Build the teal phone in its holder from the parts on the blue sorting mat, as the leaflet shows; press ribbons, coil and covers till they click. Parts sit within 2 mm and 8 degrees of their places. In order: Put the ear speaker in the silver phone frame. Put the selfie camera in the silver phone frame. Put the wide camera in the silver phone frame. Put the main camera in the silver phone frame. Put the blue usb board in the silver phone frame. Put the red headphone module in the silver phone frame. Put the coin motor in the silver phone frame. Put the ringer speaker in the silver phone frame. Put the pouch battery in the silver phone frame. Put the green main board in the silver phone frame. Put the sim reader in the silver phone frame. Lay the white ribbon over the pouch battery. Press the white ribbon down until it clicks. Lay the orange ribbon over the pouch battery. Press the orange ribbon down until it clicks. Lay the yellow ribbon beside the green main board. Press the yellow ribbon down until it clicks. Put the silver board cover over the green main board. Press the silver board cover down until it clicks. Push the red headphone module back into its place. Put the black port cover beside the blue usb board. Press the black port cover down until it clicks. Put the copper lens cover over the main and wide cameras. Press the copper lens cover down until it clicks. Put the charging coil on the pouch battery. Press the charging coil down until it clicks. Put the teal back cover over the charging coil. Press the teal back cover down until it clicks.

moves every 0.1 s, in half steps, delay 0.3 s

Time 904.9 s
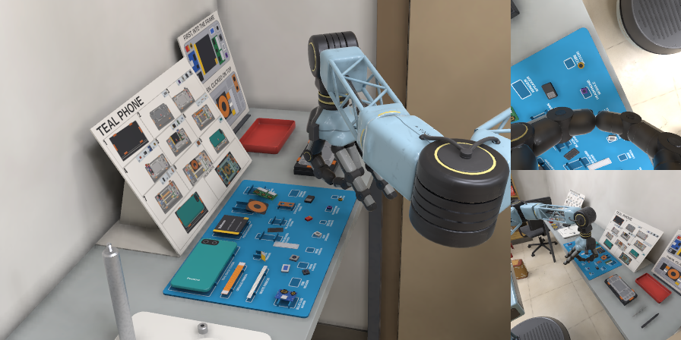C528 R525671558500600498565499424000t500488658i530622660m500509660r470622660e554615447

R500500500500500500500t500501500i500503497r500503497
R497496492t500499500m500501500
R491492482t500495500i500505496m500505500r500505496
R482494463500498500500t500492501m500509500e526500473
R474498443t500493500m500508500e538506463
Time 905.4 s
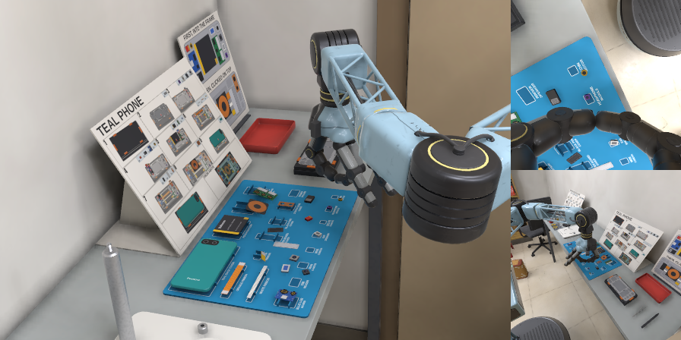C528 R526671559500600499565499424000t500488658i530620661m500509660r470620661e553614448

R467508426500496500500i500502498r500502498
R463516420
R465528425502496501500m500501500e553526459
R470538437e543538470
R481542460e530534479
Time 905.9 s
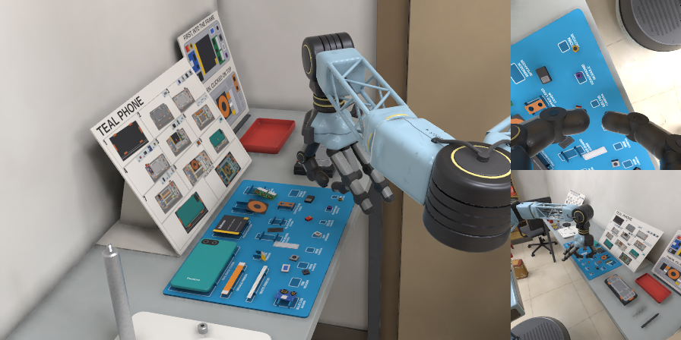C528 R521670548500600499566499425013t500481658i530624658m500517660r470624657e560615441

R490536480e516520490
R497522496e503508499
Re500504500
R502502501
hold
